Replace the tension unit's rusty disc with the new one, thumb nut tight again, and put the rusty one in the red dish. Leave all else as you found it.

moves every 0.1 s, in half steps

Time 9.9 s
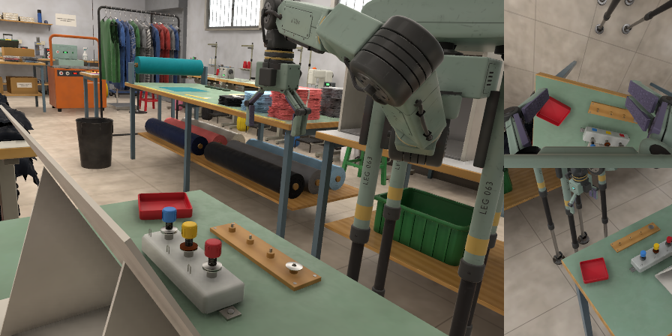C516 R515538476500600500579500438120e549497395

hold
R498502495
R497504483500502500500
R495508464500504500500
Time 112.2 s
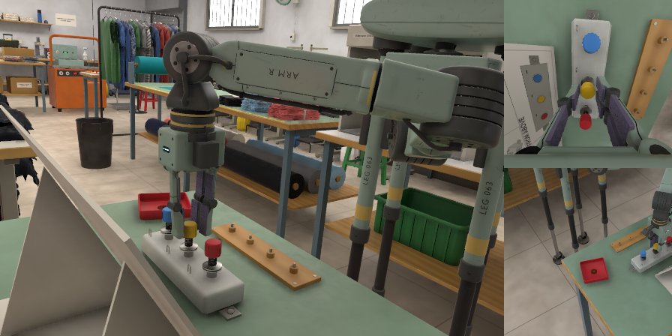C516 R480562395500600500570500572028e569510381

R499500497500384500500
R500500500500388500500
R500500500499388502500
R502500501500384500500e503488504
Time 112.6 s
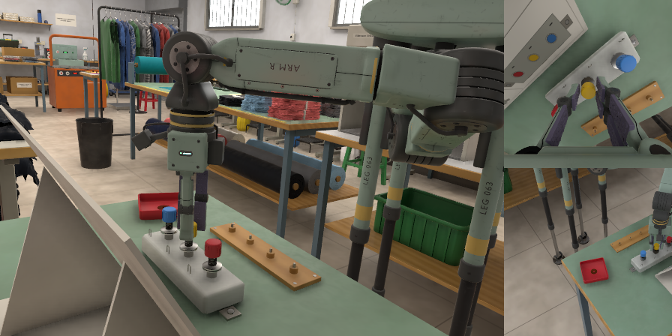C516 R480562395500600500494500600028e570504383

R500500500500386500500e503500499
R500500500500384500500
R500500500500386500500e501504498
R502500501500388500500e504506497
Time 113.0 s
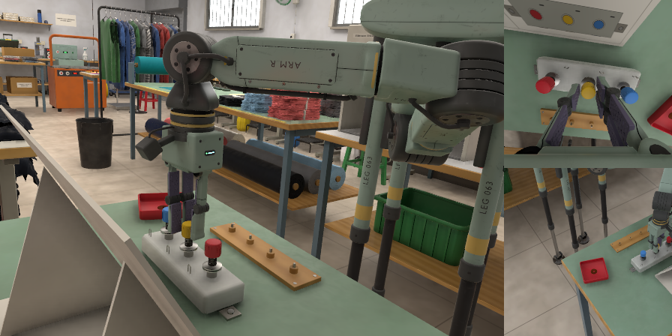C516 R480562395500600500430500572028e570504383

R500500500500384500500
R500500500500388500500e500502500
R500498500500388500500e501506498
R500502500500386500500e500500500
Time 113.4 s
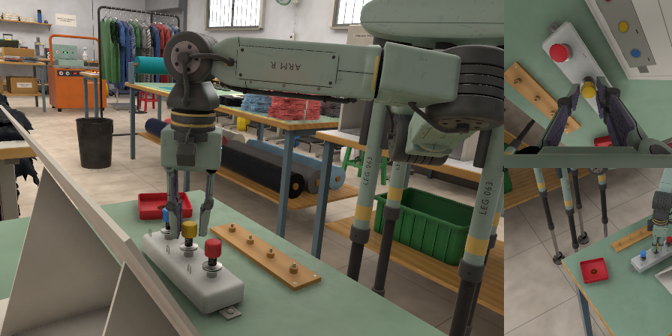C516 R480562395500600500401500488028e570504383

R500500500500394500500e499506497
R500500500500432500500
hold
R500500500500496500500
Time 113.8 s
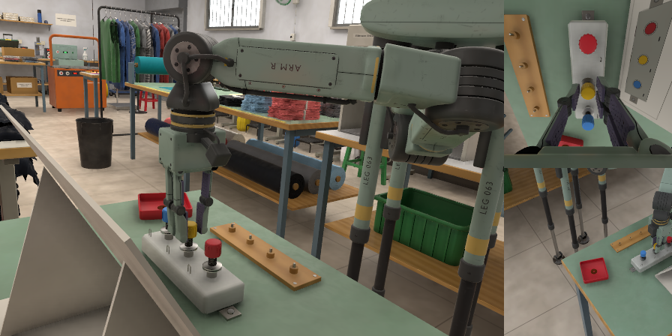C516 R480562395500600500419500441028e570505383

R499500502500500500484
hold
hold
hold
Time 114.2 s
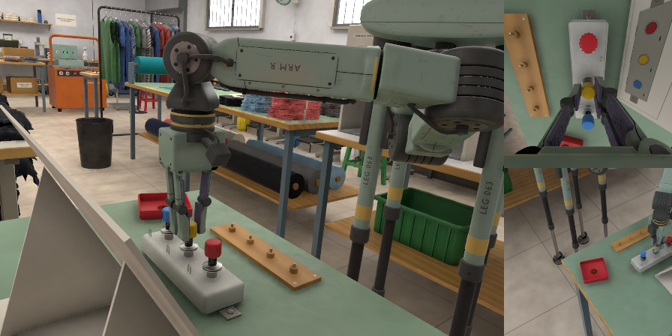C516 R480562395500600500420500441022e570505383

hold
hold
R500500500499508502500
R500500500499544502500
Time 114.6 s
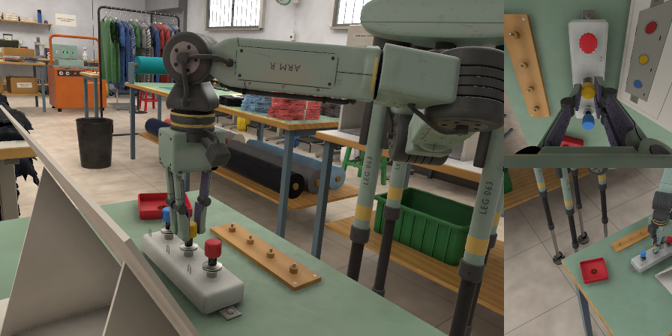C516 R480562395500600500418500442021e570505383

R500500500500584500500
R500500500500606500500
R500500500499610502500
R500500500500610500500e497528492
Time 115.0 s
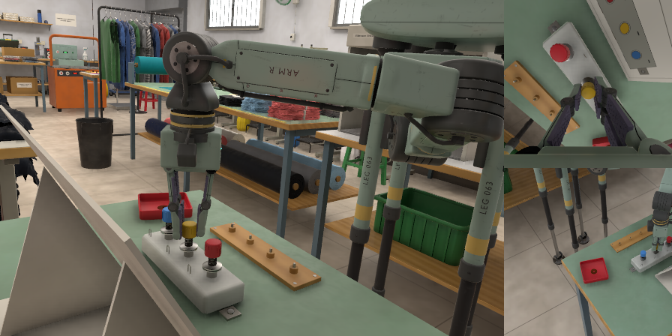C516 R480562395500600500400500506021e569509382

R500500500500610500500
R500500500500608500500
R500500500500610500500
R500500500502610501500
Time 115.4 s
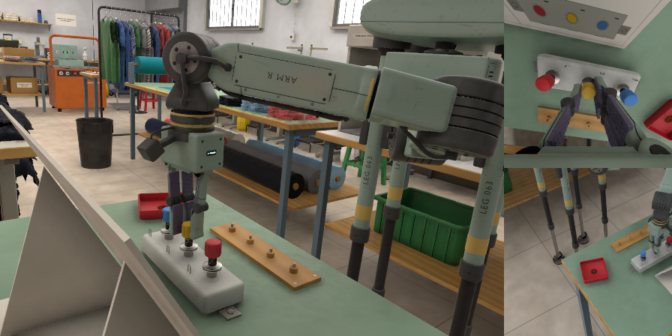C516 R480562395500600500433501575021e568513380

R500500500502610501500
R500500500500608500500
R500500500500608500500
R500500500500612500500
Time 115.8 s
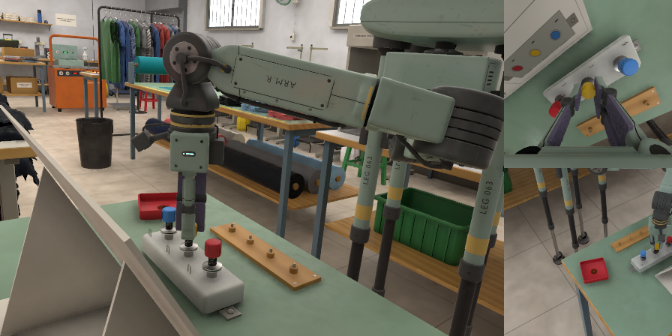C516 R480562395500600499506501600021e568517380

R500500500500610500500e502494501
R500500500500608500500
R500500500501608498500
R500500500501610498500
